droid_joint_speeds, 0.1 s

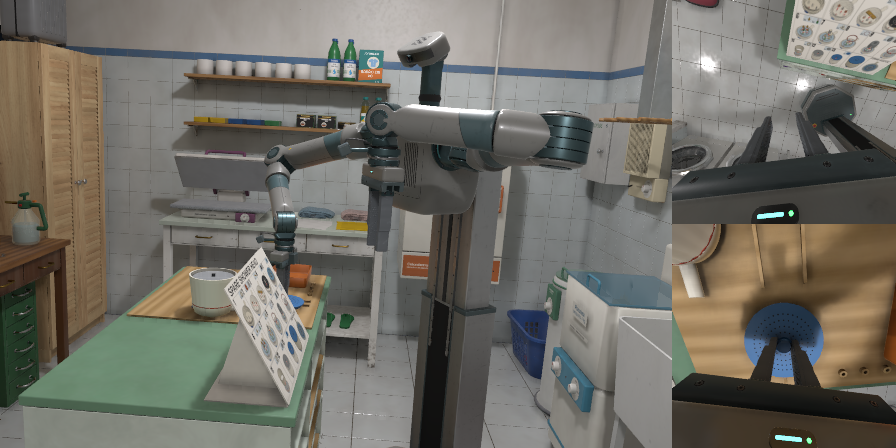R joints 64 61 -115 125 -132 62 122, 363 -326 34, 0 0 -100, -70 -71 0, 26. L joints 107 74 -99 129 -82 92 -136, 439 388 383, 1 0 -100, -18 -98 0, 44. Torso joints 920. Base. Camera 1065 1411 640, -45 -87 -18, -89 45 5

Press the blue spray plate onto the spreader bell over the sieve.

[0.13, 0.07, 0.00, 0.15, 0.09, 0.10, -0.01, 1.00, 0.00, 0.00, 0.00, 0.00, 0.00, 0.00, 0.00, 0.66, 0.002, 0.000, 0.000, 0.00]
